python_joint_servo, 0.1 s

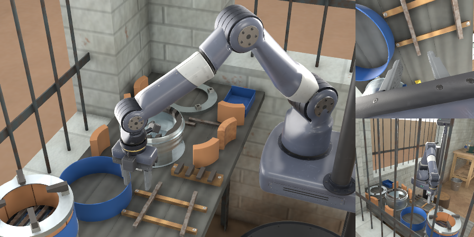R joints -43 49 67 0 64 133, 456 371 146, 0 -1 -100, -100 0 0, 50. Torso joints 487. Base. Camera -24 1280 1073, 30 -76 -57, -93 -35 -2
arm.servo_j([-0.753, 0.850, 1.178, -0.003, 1.119, 2.326])
arm.gripper.move(0.050)
torso.move(0.487)
base.move(0.000, 0.000, 0.000)

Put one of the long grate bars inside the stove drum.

arm.servo_j([-0.745, 0.858, 1.203, -0.003, 1.086, 2.318])
arm.gripper.move(0.026)
base.move(0.000, 0.000, 0.001)
